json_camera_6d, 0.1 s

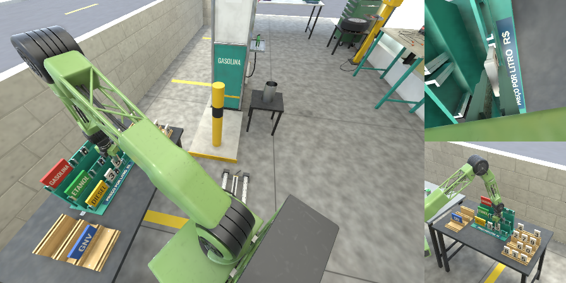R -599 118 1050, -1 67 75, 98 16 -13, 12. Base. Camera 966, 0 -66 -75
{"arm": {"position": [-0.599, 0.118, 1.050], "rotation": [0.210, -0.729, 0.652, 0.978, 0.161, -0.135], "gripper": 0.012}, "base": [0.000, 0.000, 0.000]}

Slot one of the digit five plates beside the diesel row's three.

{"arm": {"position": [-0.599, 0.130, 1.064], "rotation": [0.210, -0.729, 0.652, 0.978, 0.162, -0.135], "gripper": 0.007}, "base": [0.000, 0.000, 0.000]}
